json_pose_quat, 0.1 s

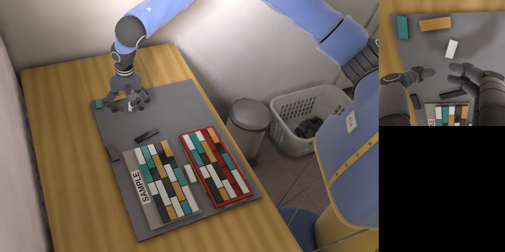R 854 -252 56, -1 0 -100, -96 -29 1, 24, tips 0 -24 159, 15 23 161, -15 22 160. Base. Camera 742 637 1033, -9 -64 -76, -100 3 9
{"arm": {"position": [0.854, -0.252, 0.056], "rotation": [0.002, 0.802, -0.597, -0.006], "gripper": 0.024, "thumb": [0.000, -0.024, 0.159], "index": [0.015, 0.023, 0.161], "middle": [-0.015, 0.022, 0.160]}, "base": [0.000, 0.000, 0.000]}

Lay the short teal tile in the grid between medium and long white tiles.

{"arm": {"position": [0.902, -0.275, 0.052], "rotation": [0.001, 0.797, -0.604, -0.001], "index": [0.015, 0.023, 0.160], "middle": [-0.015, 0.023, 0.160]}}
